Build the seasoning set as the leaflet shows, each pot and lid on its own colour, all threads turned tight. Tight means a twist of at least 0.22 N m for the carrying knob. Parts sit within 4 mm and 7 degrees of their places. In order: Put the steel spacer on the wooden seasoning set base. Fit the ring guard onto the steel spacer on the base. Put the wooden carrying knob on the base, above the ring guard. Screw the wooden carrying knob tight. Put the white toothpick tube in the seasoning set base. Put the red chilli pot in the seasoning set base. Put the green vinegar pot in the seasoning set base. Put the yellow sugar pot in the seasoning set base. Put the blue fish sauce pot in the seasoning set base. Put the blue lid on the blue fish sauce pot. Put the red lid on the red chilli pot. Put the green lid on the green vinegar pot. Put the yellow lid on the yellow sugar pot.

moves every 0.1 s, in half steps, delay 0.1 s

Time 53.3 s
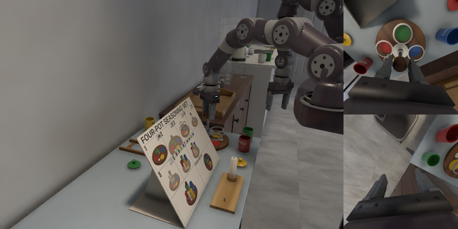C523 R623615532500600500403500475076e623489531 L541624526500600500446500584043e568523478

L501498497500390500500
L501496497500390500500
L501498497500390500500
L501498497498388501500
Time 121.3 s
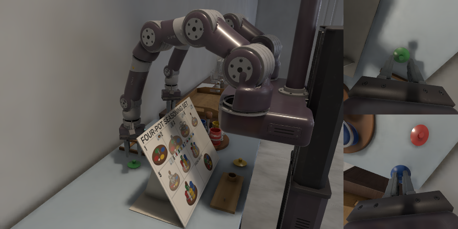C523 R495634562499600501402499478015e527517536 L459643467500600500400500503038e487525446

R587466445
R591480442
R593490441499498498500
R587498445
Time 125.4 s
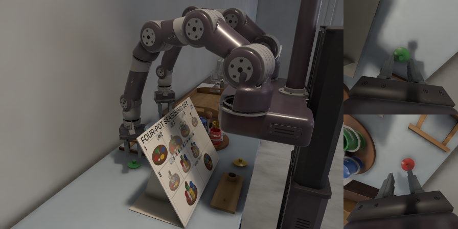C523 R486631537501600500403501476038e520513520 L459643467500600500400500503038e487525446

R476564497
R493546498
R502524499
hold
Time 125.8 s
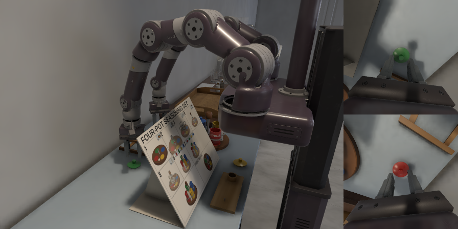C523 R481643537501600500403501476038e515527520 L459643467500600500400500503038e487525445

hold
hold
R500512500 L500514500
R498526501 L498528501
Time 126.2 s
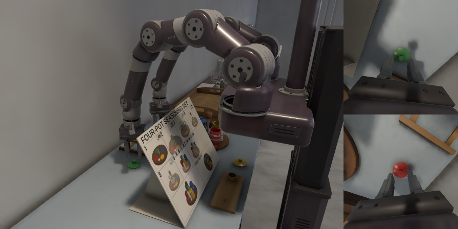C523 R481644537500600500403500476038e515528521 L459643467500600500400500503038e487525445

R500530500 L498532501
R500526500 L500528500
R502518499 L504520499
R502510499 L504510499
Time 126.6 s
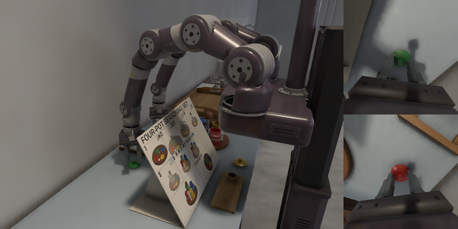C523 R481650537500600500403500476038e515534521 L459650467500600500400500503038e486532446

L501504497
L501500497
R501498497
R501498497501500502473 L502498499500500500473
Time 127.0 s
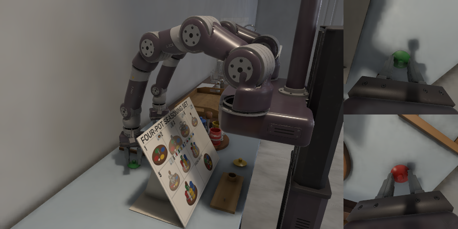C523 R481651537500600500403500476038e515535521 L459651467500600500400500503038e486533446

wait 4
L501498497500500500496
hold
hold
hold
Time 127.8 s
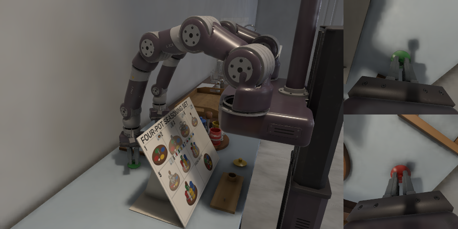C523 R481651537499600500403499476015e515535521 L459651467500600500400500503014e486533446

R498476494500498500500 L501470502500492500500
R492452488500494500500 L499438504500482500500
R481430473500482500500 L497412509500462500500
R468416460499472498500 L497398516500440500500
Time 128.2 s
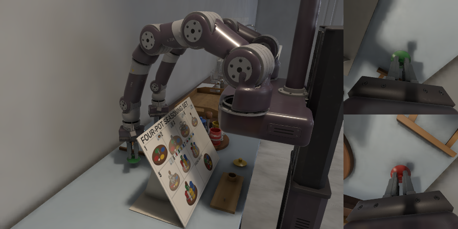C523 R480645536499600500404499472015e515531520 L458643468500600500400500493014e487528446

R460408452499468498500e486436462 L493392519498426501500e512456498
R456408449499466498500e490466480 L491394519497422499500e521434493
R456414449500466500500 L492402521500426500500
R462422451500468500500 L493418519500432500500
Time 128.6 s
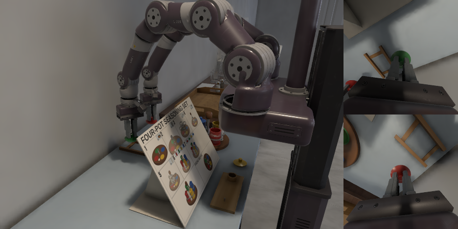C523 R471626526500600500413500450015e514517512 L457621472500600500418500443014e491512445

R471442461500474500500 L494440514500448500500
R479466473500482500500 L497464509500464500500
R488484487 L497484505500482500500
R497494497498498501500
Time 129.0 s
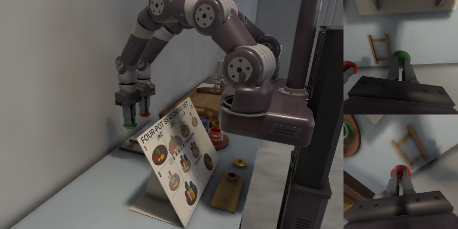C523 R465615518500600501423501436015e514511506 L455610475500600500442500419014e494504444

L502498499
R504498499
L504498499
hold
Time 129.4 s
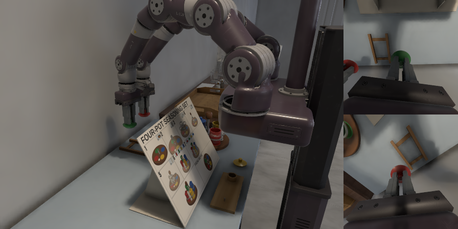C523 R465616518500600500423500436015e514511506 L455610475500600500442500418014e494504444

Re488498502
Re488498502 L504500499
hold
L502498499
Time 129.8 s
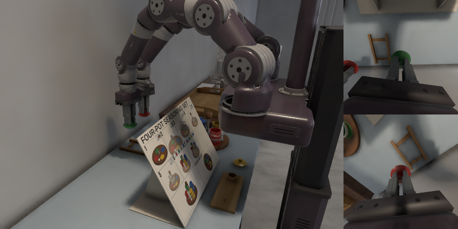C523 R464615518500600500423500436015e514511506 L456610475500600500442500418014e494504444

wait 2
Re492502501 B499500497
B497501489
B493503477
B489504465
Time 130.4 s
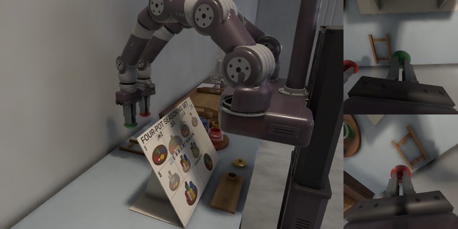C523 R466616520500600500422500437015e515511506 L456610476500600500441500419014e495504445

B485505453
B482507444
B480508436
B478509430
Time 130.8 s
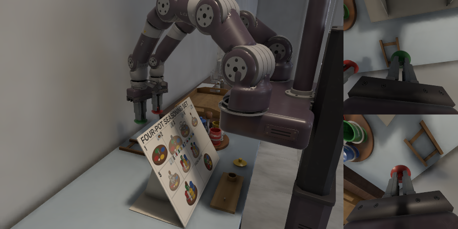C523 R482616529500600500415500448015e529510510 L467610488500600500431500428014e501504451

B477509425
B476509423
B476510422
B477510424
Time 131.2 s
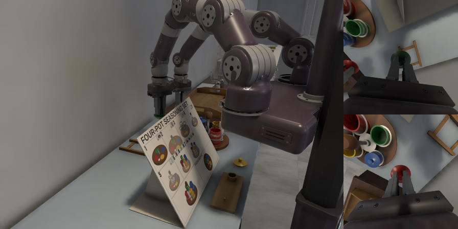C523 R511616541500600500405500468015e553511511 L487610503500600500417500445014e512504460

B478509428
B480508434
B482507442
B485505451
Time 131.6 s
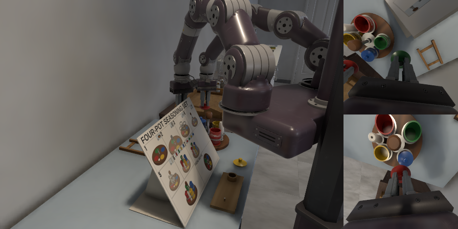C523 R542615545500600500401500489015e576511508 L510610514500600500407500464014e525504467

B488504462
B492503474
B496502486
hold
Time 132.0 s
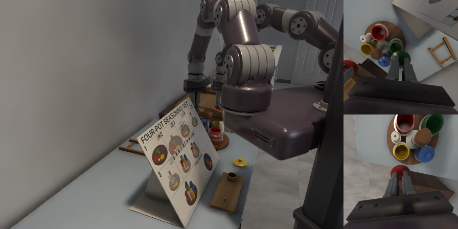C523 R559615545500600500400500501015e588511503 L524610518500600500403500475014e533504469

hold
hold
hold
hold
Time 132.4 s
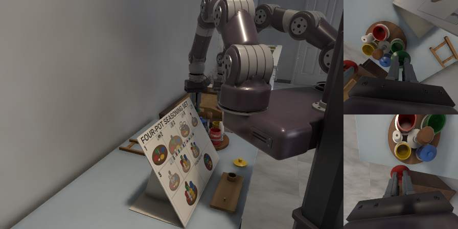C523 R559616545500600500400500502015e588511503 L524610518500600500403500476014e533504469

R495478481 L479496485
R490462463 L453498473
R481452439 L436500463
R475454422 L434502459500498500500
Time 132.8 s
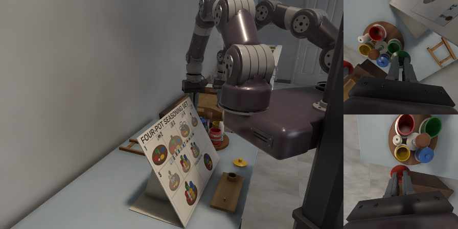C523 R559613543499600500400499502015e588506500 L521610516500600500403500476014e530503468

R471466409 L449506469
R470482407498498499500 L469510478
R473504413 L485508491
R479524424 L497502498
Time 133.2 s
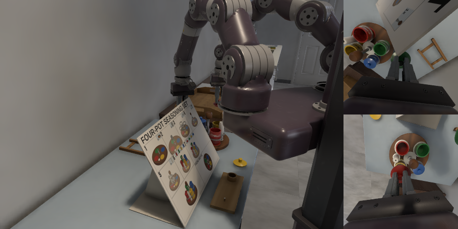C523 R552605523500600501400500502015e585496489 L508612509500600500403500475014e523503465

R486544447
R494556471
R498566487
R500570496
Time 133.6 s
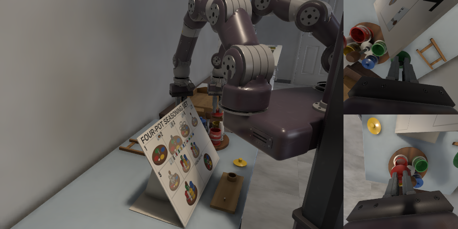C523 R548613512500600500400500501015e580500486 L507613509500600500403500475014e523503465

R503560499
R503540499
R503518499
hold
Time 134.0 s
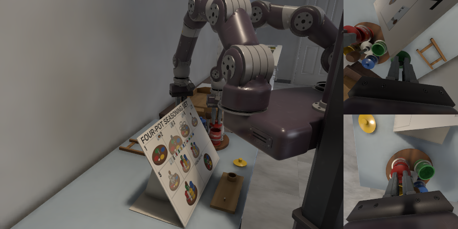C523 R548626512500600500400500501015e576510488 L507613509500600500403500475014e523503465

hold
R501498498
hold
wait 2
L503496499
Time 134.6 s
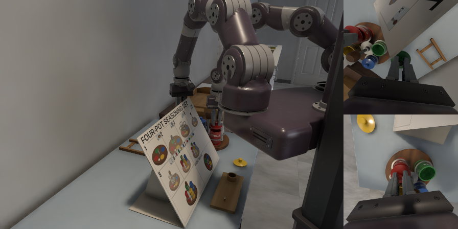C523 R548627512500600500400500501015e576510489 L507613509500600500403500475014e523503465

hold
hold
hold
R502506501
R502514501
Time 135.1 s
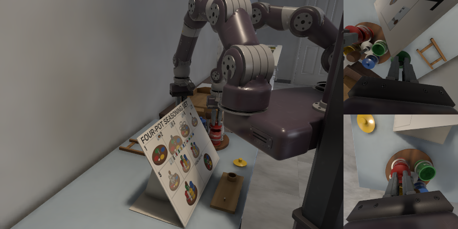C523 R548627512500600500400500501015e576510489 L508612509500600500403500475014e523503465

R500518500
R501516498
R501512498502500501500
R501508498 L501498498
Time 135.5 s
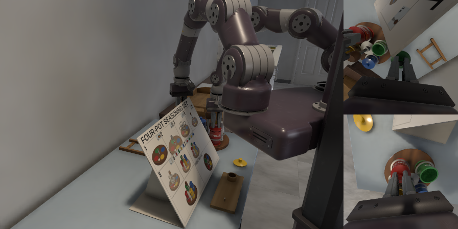C523 R548631512500600500400500501015e575513489 L508612509500600500403500475014e523503465

R504504498
hold
hold
R501498498
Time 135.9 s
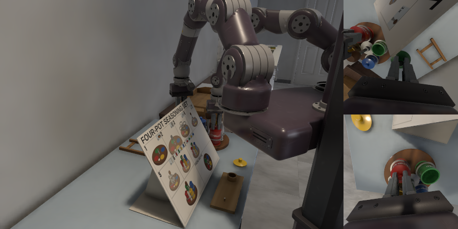C523 R548632512500600501400500501015e575514489 L507612509500600500403500475014e523503465

R501498498500500500513
hold
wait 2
R501496498
R501476498
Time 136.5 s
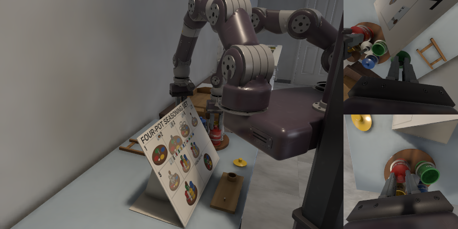C523 R548632512500600500400500501028e575514489 L507612509500600500403500475014e523503465

R503454499
R510450495
R521458489 L507498500
R549466485 L527498510
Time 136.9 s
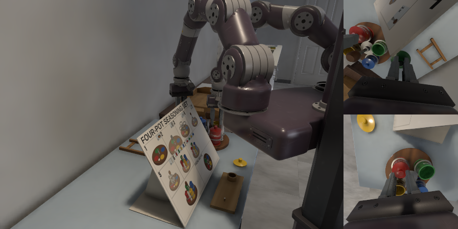C523 R549625512500600501400500501028e577508488 L507612509500600500403500475014e523503465

R577470489498500499540 L548500520502502501500
R590472506498500499540 L571510530502504501500
R595472525500500500540 L581524533500504500500
R591474542500500500526 L569540529
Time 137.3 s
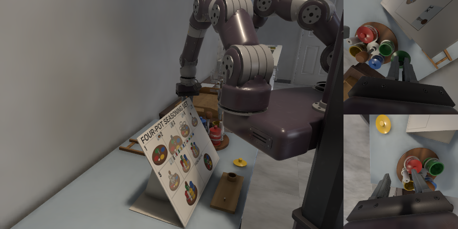C523 R563618510499600500400499501068e585499488 L517614513499600500403499476014e529504468

R584474554 L548554520501502498500
R579476563 L524552510
R578476564 L511538502
R578478564 L504518498
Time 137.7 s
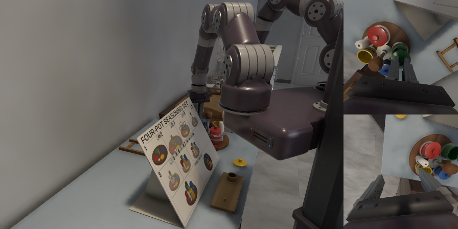C523 R581613522499600500400499501094e598494495 L528624518500600500402500478014e534513473

R579478563
R576482556 L499498497
R569486547
R553492535
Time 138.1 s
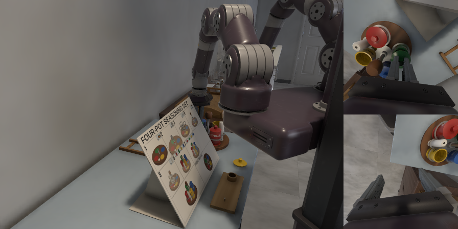C523 R598609535499600500400499501094e610492500 L528626518500600500402500478014e535515474

R537498520
R520498510
hold
hold
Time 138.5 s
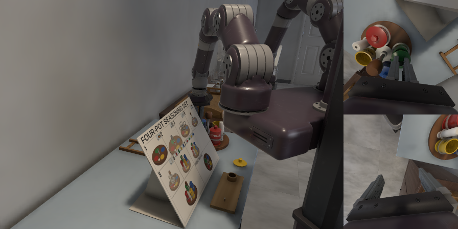C523 R606608540499600500400499501094e616493502 L528626518500600500402500478014e534515474

hold
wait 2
L499498497
L498498496
hold
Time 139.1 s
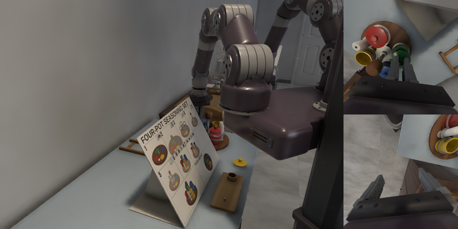C523 R607608540500600500400500501094e616493502 L528626518500600500402500478014e534515474

hold
hold
L503508499
L504518498
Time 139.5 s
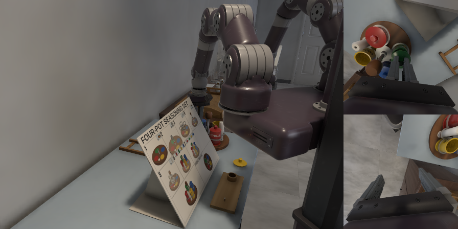C523 R606608540500600500400500501094e616493502 L528627518500600500402500478014e534515474

L504520498
L501518498
L501514498
L499510497
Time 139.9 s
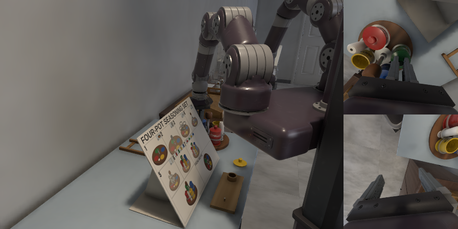C523 R607608540500600500400500501094e616493502 L529631518500600500402500478014e535519475

L499504497
hold
hold
L499500497500500500514
hold
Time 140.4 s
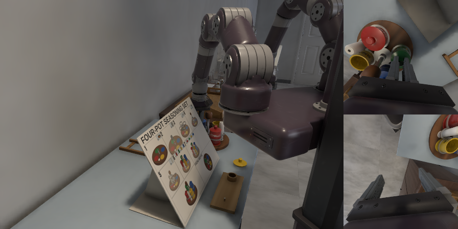C523 R607608540500600500400500501094e616493502 L529632518500600500402500478014e534520475

hold
hold
L501482498
L501456498
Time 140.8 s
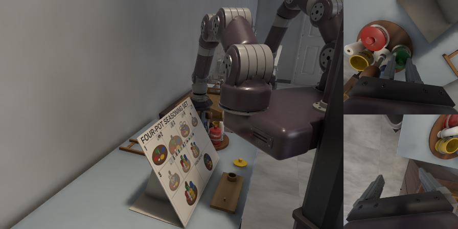C523 R606608540500600500400500501094e616493502 L528632518500600500402500478028e534520475

R499498497 L499432497
L499416497
L503424495500502500509
L508450486498506499500
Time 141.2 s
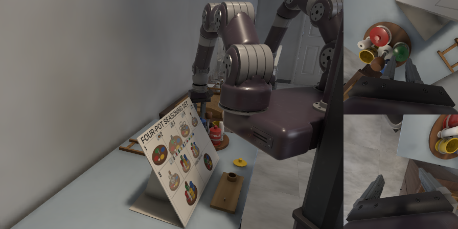C523 R606608540500600500400500501094e616493502 L529622518500600501402500478028e535510472

L521482473498516499500
L536508456500528500500
L547524447500534500500
L550530442500536500500
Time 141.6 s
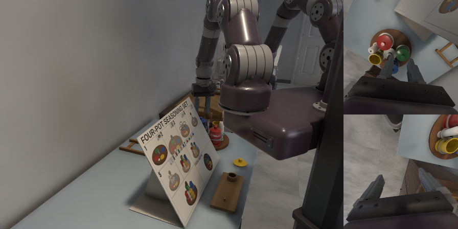C523 R606608540500600500400500501094e616493502 L533615513500600501401500490037e538503468

L551534440500538500500
L551536440498538499500
L550536442498536499500
L548536440500536500500
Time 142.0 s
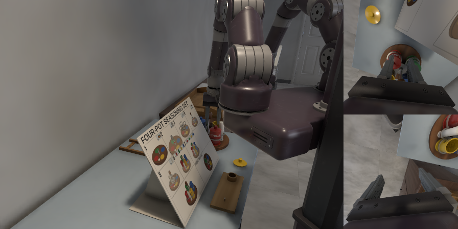C523 R606608540500600500400500501094e616493502 L544622501500600500402500518037e544504467

L548536440500538500500
L550536442501538498500
L551538440499536497500
L548538440498536499500
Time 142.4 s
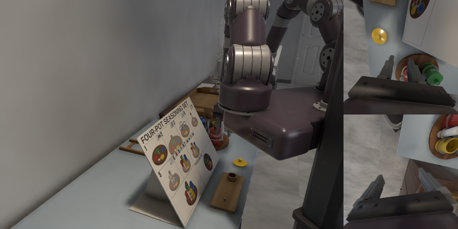C523 R606608540500600500400500501094e616493502 L555631488500600500410499545037e553507466

L547540442500536500500
L544538447501532498500
Re499502502 L536532456500526500500e536530487
L525526466500520500500
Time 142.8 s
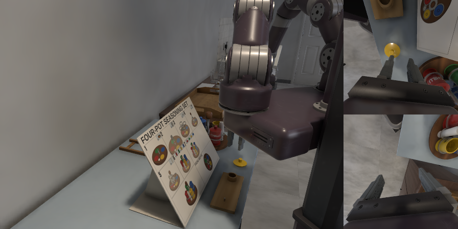C523 R607608540500600500400500501094e616493502 L566639476500600500425500566037e562513465

L514518481500512500500
L505508491
hold
hold
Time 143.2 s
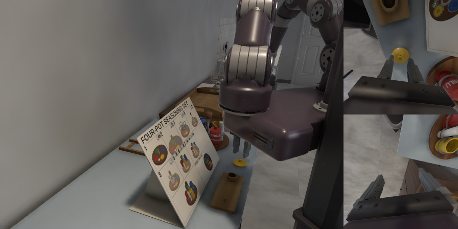C523 R607608540500600500400500501094e616493502 L570644472500600500432500573037e566517463

L501512498
L503528499
Re499500502 L501532498e501534498
Re498500503 L499528497e497528493
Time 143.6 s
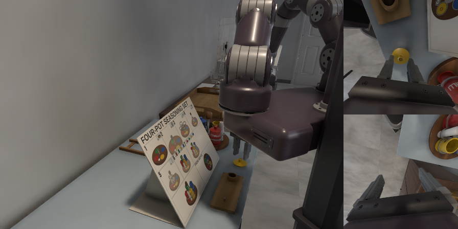C523 R606608540500600500400500501094e616493502 L570647472500600500432500573037e567520464

L498518499503500499500
L499510497
L499504497
hold
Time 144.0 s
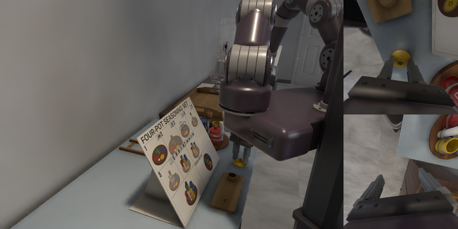C523 R606608540500600500400500501094e616493503 L570651472500600500432500573037e567525464

hold
L499498497500500500473
hold
L499500497
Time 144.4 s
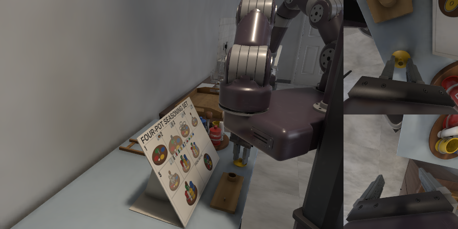C523 R607608540500600500400500501094e616493503 L570652472500600500432500573017e567525463

hold
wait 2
Re501500498 L499472497e500474504
Re501502498 L498442499e500444500
L498416503
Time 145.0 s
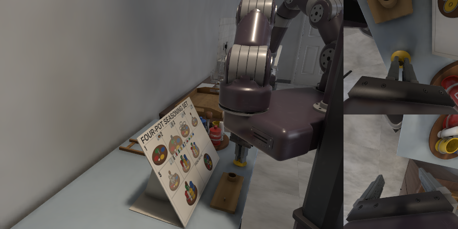C523 R606608540500600500400500501094e616493503 L570650472500600500432500573014e567523464

L498404511
L494400529500496500500
L491408549500492500500
L491420567497490501500
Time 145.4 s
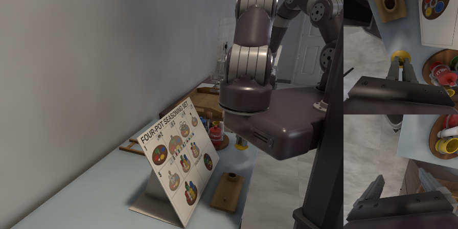C523 R607608540500600500400500501094e616493503 L569630476500600501431500573014e564505460

L493432580499490502500
L497442589500490500500
L499450593500488500500
L500458596502488501500
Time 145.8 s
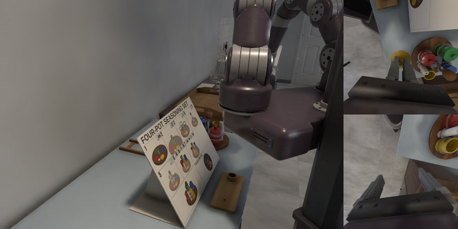C523 R606608540500600500400500501094e616493503 L568615492500600500426500567014e559497459

L499462598502488501500
L493468599502488501500
L484474598503488499500
L463480590503486499500
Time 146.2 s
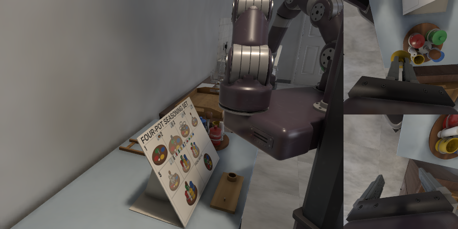C523 R607608540500600500400500501094e616493502 L568607514500600499420500560014e558501466

L447486578503488499500
L444496553502492501500
L452508529502494501500
L470534510
